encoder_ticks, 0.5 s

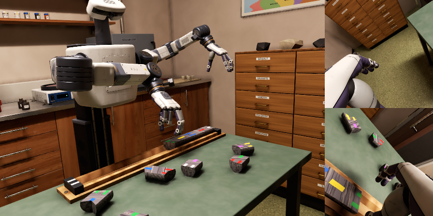R joints 90 30 -97 124 51 -99 97, 470 -82 96, -2 -16 -99, 99 -11 0, 62, tips 15 8 125, 23 85 126, 7 85 126, -10 40 66, -22 40 59. L joints 61 107 -41 123 95 -69 23, 400 441 265, 0 0 -100, -100 0 0, 96, tips 15 12 123, 21 -106 124, 4 -106 125, -13 -107 122, -28 -104 102. Torso joints 686. Base. Camera 1024 -783 366, -62 75 -21, 78 63 -6
3075,2384,943,3462,2631,921,3156,62,15,8,125,23,85,126,7,85,126,-10,40,66,-22,40,59,2745,3266,1586,3451,3130,1265,2311,96,15,12,123,21,-106,124,4,-106,125,-13,-107,122,-28,-104,102,686,0,0,2048

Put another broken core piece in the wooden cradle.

3066,2774,952,3520,2609,1207,2824,62,15,8,125,23,85,126,7,85,126,-10,40,66,-21,39,60,2745,3265,1587,3450,3130,1263,2311,96,15,12,123,21,-106,124,4,-106,125,-13,-107,122,-28,-104,102,686,0,0,2048
